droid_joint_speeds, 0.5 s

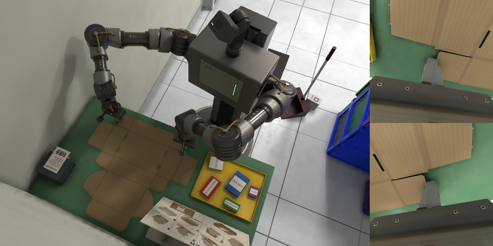R joints 111 52 -127 110 -67 5 -46, 475 -396 17, 0 -1 -100, 19 -98 1, 0. L joints 107 -6 -115 111 -59 7 36, 398 -7 16, 0 1 -100, 19 -98 -1, 0. Torso joints 634. Base. Camera 804 280 1310, -36 -26 -90, -57 82 -1

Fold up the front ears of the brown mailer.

[0.10, -0.01, 0.06, 0.06, -0.10, 0.09, 0.06, 1.00, 0.10, 0.00, 0.09, -0.02, -0.04, 0.13, 0.01, 1.00, -0.001, 0.000, 0.000, 0.000]
